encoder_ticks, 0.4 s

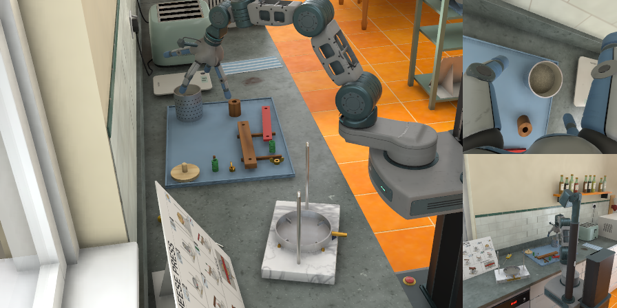R joints 37 -1 25 77 -1 50 90, 637 -425 1073, 38 -27 -89, -58 -81 0, 146, tips 0 -82 158, 124 0 138, 0 82 158, -124 0 138. Torso joints 596. Base. Camera 767 1416 1927, -11 -84 -53, -99 16 -6
2474,2034,2329,2930,2041,2621,3072,146,0,-82,158,124,0,138,0,82,158,-124,0,138,596,0,0,2048

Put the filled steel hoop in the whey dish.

2476,2041,2407,2868,2040,2616,3075,146,0,-83,158,124,0,138,0,83,158,-124,0,138,596,0,0,2048
